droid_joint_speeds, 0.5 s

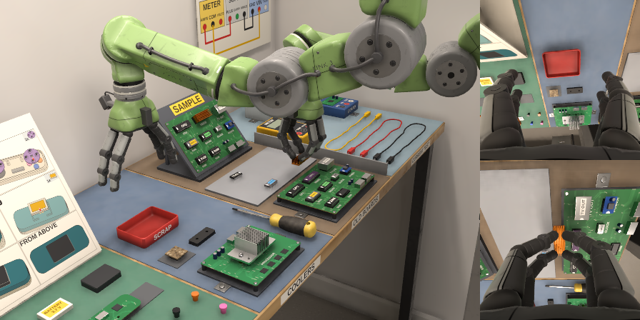R joints -22 -17 42 77 135 127 -30, 419 -60 76, 1 0 -100, -99 -13 -1, 4, tips 18 -9 146, 18 11 145, -18 11 146, -18 -12 146. L joints 16 2 53 50 132 132 -154, 530 330 150, 0 0 -100, 0 -100 0, 126, tips 18 74 147, 18 -74 147, -18 -74 147, -18 74 147. Torso joints 834. Base. Camera -306 954 647, 61 -67 -43, -75 -66 -3

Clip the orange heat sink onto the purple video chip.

[-0.12, -0.14, -0.07, 0.14, 0.06, -0.10, 0.18, 1.00, 0.000, 0.000, 0.000, 0.000, 0.000, 0.000, 0.000, 0.000, 0.000, 0.000, 0.000, 0.000, 0.00, 0.00, 0.00, 0.00, 0.00, 0.00, 0.00, 0.00, 0.000, 0.000, 0.000, 0.000, 0.000, 0.000, 0.000, 0.000, 0.000, 0.000, 0.000, 0.000, 0.000, 0.000, 0.000, 0.000]
